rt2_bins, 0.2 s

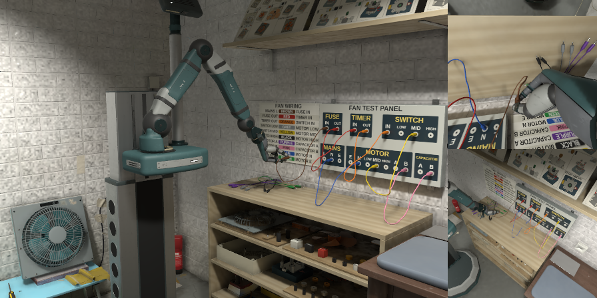R 245 532 175, 57 78 -24, -45 5 -89, 1, tips 16 35 124, 16 57 125, 7 45 63. Base. Camera 1437 -798 457, -76 63 -14, 64 77 -1

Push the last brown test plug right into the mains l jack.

0 129 154 131 119 117 143 255 128 128 128 128 128 128 128 128 129 128 128 128
